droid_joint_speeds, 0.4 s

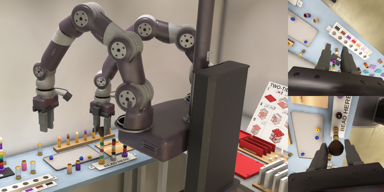R joints -38 27 40 84 0 29 -63, 370 58 164, 0 0 -100, -98 -18 0, 42. L joints 20 14 33 99 0 34 0, 395 311 241, -1 -1 -100, -34 94 0, 26. Torso joints 813. Base. Camera -883 1168 902, 64 -69 -33, -72 -69 5

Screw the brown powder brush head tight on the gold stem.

[0.00, -0.01, 0.00, 0.02, 0.00, -0.02, -2.05, 0.56, 0.00, 0.00, 0.00, 0.00, 0.00, 0.00, 0.00, 0.72, 0.000, 0.000, 0.000, 0.000]
